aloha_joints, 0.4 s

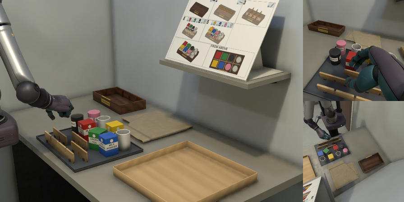R joints 54 11 -18 137 -114 -67 74, 290 -125 146, 18 52 -84, 98 -8 16, 30, tips 15 24 124, 24 69 125, 6 69 125, -10 40 66, -21 39 60. Torso joints 629. Base. Camera -342 -1607 717, 56 77 -32, 81 -59 -2
[0.943, 0.185, -0.312, 2.399, -1.992, -1.178, 1.294, 0.31, 0.015, 0.024, 0.124, 0.024, 0.069, 0.125, 0.006, 0.069, 0.125, -0.010, 0.040, 0.066, -0.021, 0.039, 0.060, 0.629, 0.000, 0.000, 0.000]

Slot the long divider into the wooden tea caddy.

[0.968, 0.240, -0.336, 2.365, -2.039, -1.168, 1.210, 0.31, 0.015, 0.025, 0.124, 0.024, 0.069, 0.125, 0.006, 0.069, 0.125, -0.010, 0.040, 0.066, -0.021, 0.039, 0.059, 0.629, 0.000, 0.000, 0.000]
